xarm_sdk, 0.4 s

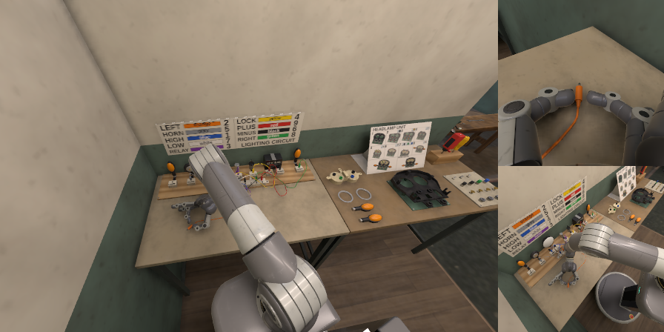R 541 208 20, -29 82 -49, 89 42 17, 16, tips 0 -21 158, 30 125 156, 0 18 160, -30 116 165. Base. Camera 14 124 890, 64 -29 -71, -41 -91 0
arm.set_servo_cartesian([541.3, 208.3, 20.0, 161.0, -58.7, 131.8])
arm.set_gripper_position(89)
arm.move_thumb(0.0, -21.0, 157.9)
arm.move_index(30.3, 125.1, 156.5)
arm.move_middle(0.0, 18.2, 159.6)
arm.move_ring(-30.3, 115.5, 164.8)
base.move(0.0, 0.0, 0.0)

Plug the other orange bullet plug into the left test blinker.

arm.set_servo_cartesian([540.5, 209.8, 9.1, 160.9, -58.7, 131.7])
arm.set_gripper_position(60)
arm.move_thumb(0.0, -16.0, 157.9)
arm.move_index(30.3, 125.0, 156.6)
arm.move_middle(0.0, 14.2, 159.6)
arm.move_ring(-30.3, 125.1, 156.8)
